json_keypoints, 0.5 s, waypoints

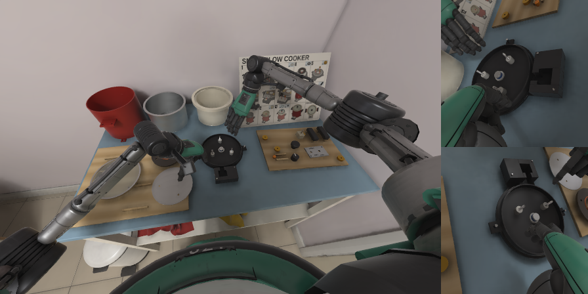R 564 -205 79, 20 -26 -95, -59 74 -33, 96, tips 15 -36 106, 21 130 107, 4 131 108, -12 131 104, -31 125 84. L 371 34 65, -9 13 -99, -62 77 15, 69, tips 15 11 123, 15 -104 124, 6 -44 75, -10 -41 68, -22 -39 61. Base. Head -9 48. Camera 102 -12 513, 61 -10 -79, -16 -99 1
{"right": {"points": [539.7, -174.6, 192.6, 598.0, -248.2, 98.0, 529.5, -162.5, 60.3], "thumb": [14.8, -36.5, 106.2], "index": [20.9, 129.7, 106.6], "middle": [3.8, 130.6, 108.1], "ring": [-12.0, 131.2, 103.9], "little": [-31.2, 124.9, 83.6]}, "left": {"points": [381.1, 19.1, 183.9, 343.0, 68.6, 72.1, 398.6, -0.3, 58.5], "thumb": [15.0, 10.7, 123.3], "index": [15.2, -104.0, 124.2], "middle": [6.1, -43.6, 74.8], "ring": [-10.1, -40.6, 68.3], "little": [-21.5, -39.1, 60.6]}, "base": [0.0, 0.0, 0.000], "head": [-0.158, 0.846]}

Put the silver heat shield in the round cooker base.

{"right": {"points": [483.0, -132.5, 196.5, 523.8, -216.4, 101.4, 476.7, -117.1, 64.3], "thumb": [14.8, -36.3, 106.0], "index": [21.0, 130.0, 106.5], "middle": [3.7, 130.9, 108.0], "ring": [-12.0, 131.7, 103.6], "little": [-30.5, 124.2, 84.4]}, "left": {"points": [376.8, 52.9, 200.4, 357.9, 86.4, 83.6, 381.7, 38.4, 78.4], "thumb": [16.1, -13.7, 109.6], "index": [16.3, -76.5, 107.5], "middle": [6.3, -43.9, 75.0], "ring": [-10.0, -40.5, 66.0], "little": [-21.3, -39.1, 60.7]}, "base": [0.1, 0.0, 0.000]}
